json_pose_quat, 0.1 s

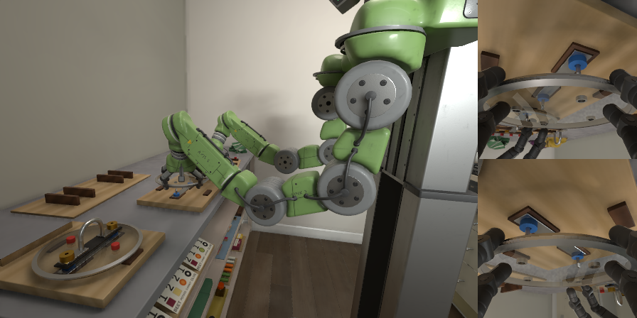R 558 -184 85, 33 48 -81, -83 56 0, 92, tips 19 -54 147, 18 54 147, -18 54 146, -18 -54 147. L 571 -48 85, 24 -54 -81, 92 40 0, 92, tips 18 54 146, 18 -54 146, -18 -54 147, -18 53 147. Base. Camera 224 666 344, 20 -96 -22, -98 -21 3
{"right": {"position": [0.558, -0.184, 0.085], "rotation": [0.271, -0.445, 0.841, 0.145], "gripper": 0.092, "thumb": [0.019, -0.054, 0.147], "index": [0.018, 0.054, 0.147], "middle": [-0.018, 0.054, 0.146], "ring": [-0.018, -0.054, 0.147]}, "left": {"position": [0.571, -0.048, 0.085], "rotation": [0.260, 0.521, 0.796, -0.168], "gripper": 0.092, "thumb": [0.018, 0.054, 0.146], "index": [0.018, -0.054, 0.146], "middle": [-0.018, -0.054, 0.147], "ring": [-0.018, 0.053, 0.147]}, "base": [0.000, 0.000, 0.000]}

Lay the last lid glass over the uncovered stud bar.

{"right": {"position": [0.558, -0.180, 0.087], "rotation": [0.274, -0.452, 0.836, 0.147], "gripper": 0.076, "thumb": [0.017, -0.047, 0.147], "index": [0.018, 0.053, 0.146]}, "left": {"position": [0.570, -0.051, 0.087], "rotation": [0.263, 0.527, 0.790, -0.171], "gripper": 0.076, "thumb": [0.017, 0.047, 0.147], "middle": [-0.018, -0.054, 0.146], "ring": [-0.018, 0.053, 0.146]}}
